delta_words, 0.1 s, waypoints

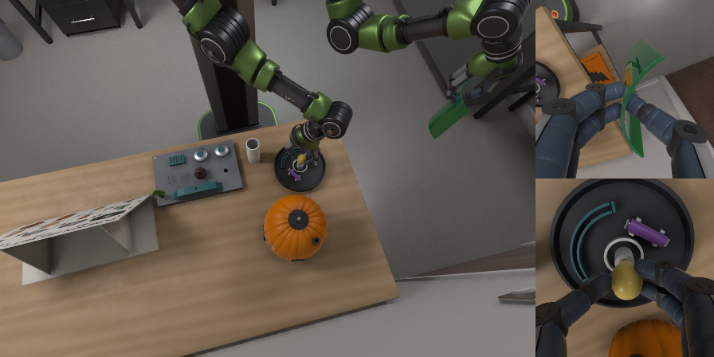R 117 875 409, 2 100 -9, 96 -5 -27, 21, tips 0 -19 144, 12 17 147, -12 19 147. L 492 616 462, -5 100 1, 96 5 -29, 0, tips 0 7 145, 12 -8 146, -12 -7 146. Base. Camera 959, 0 93 36, 100 -1 0

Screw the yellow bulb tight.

R right 1 up 1 tipaway 2 cw 64 tipright 6 close 15t500511496i500491497m500487495 L right 0t500492496i500506498m500507497 B500501500
